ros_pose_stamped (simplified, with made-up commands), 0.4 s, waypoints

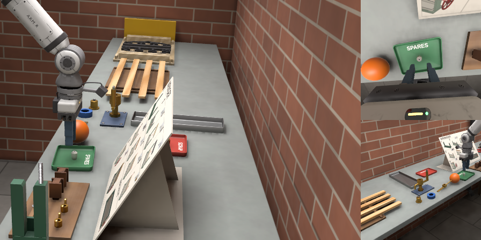R 485 91 68, 0 0 -100, 20 -98 0, 31. Camera 1023 -1226 636, -16 93 -33, 98 20 7
pose: {position: {x: 0.4852, y: 0.0910, z: 0.0684}, orientation: {x: -0.995, y: -0.102, z: -0.002, w: 0.000}}
gripper: {position: 0.0313}

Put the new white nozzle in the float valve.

pose: {position: {x: 0.4936, y: 0.0973, z: 0.0554}, orientation: {x: -0.995, y: -0.101, z: -0.002, w: 0.000}}
